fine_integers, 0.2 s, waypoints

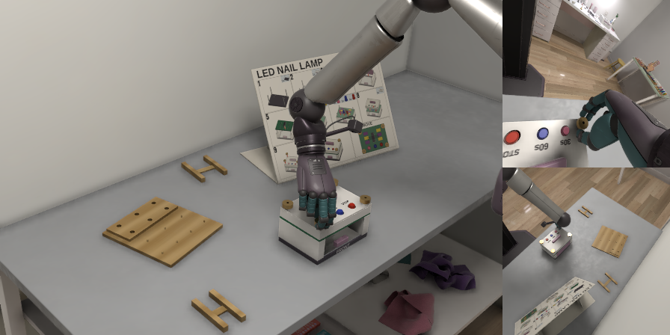R 457 230 112, 0 0 -100, -84 54 0, 23, tips 15 26 124, 24 64 125, 7 64 125, -10 40 66, -22 39 59. Base. Camera -275 1162 891, 62 -61 -49, -69 -73 3
45681,23035,11158,14984,-27598,15,2293,1478,2574,12421,2374,6362,12536,651,6371,12545,-960,4019,6591,-2150,3903,5943,0,0,0

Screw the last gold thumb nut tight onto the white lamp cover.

45665,22970,10992,6884,-30655,5,350,1594,4059,12106,2273,5796,12364,593,5856,12292,-960,4021,6241,-2048,3954,5593,38,78,1
